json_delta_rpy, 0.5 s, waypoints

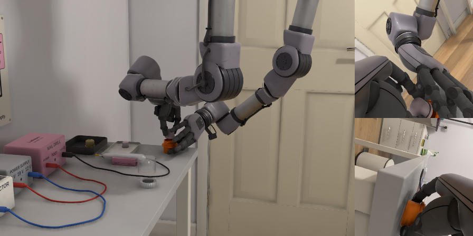R 352 72 17, 55 73 -41, -79 62 4, 68, tips 20 37 125, 24 86 126, 5 153 102, -20 145 97, -43 116 92. L 343 78 69, 0 0 -100, -18 98 0, 10, tips 14 -28 124, 22 -63 126, 5 -44 63, -12 -42 56, -28 -39 51. Base. Camera -679 1114 455, 67 -70 -23, -72 -69 0

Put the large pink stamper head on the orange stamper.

{"right": {"position": {"x": 0.0, "y": 0.2, "z": -0.3}, "rotation": {"roll": 0.0, "pitch": -0.1, "yaw": 0.0}, "grip": 0.55, "thumb": {"thumb_x": 2.5, "thumb_y": 19.0, "thumb_z": -6.2}, "index": {"index_x": -1.6, "index_y": -19.7, "index_z": -1.7}, "middle": {"middle_x": 0.0, "middle_y": -0.6, "middle_z": 0.5}, "ring": {"ring_x": 0.3, "ring_y": 0.0, "ring_z": 0.0}, "little": {"little_x": -0.5, "little_y": 0.8, "little_z": -0.9}}, "left": {"position": {"x": -2.6, "y": 0.7, "z": -11.7}, "grip": 0.00, "thumb": {"thumb_x": 2.5, "thumb_y": -13.5, "thumb_z": -3.5}, "index": {"index_x": -0.9, "index_y": 13.2, "index_z": -4.6}, "middle": {"middle_x": 0.0, "middle_y": -0.1, "middle_z": 0.0}, "ring": {"ring_x": 0.2, "ring_y": 0.8, "ring_z": 0.5}, "little": {"little_x": 0.3, "little_y": 0.3, "little_z": 0.8}}}
